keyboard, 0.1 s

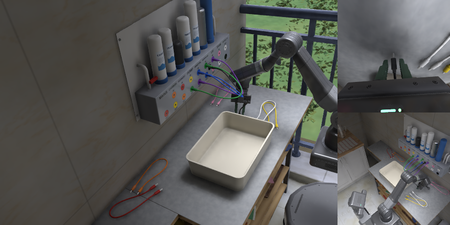R 264 1159 1531, -17 90 -39, 96 8 -25, 28. Base. Camera 1992, -8 58 81, 99 13 0

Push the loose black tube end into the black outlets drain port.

> x28
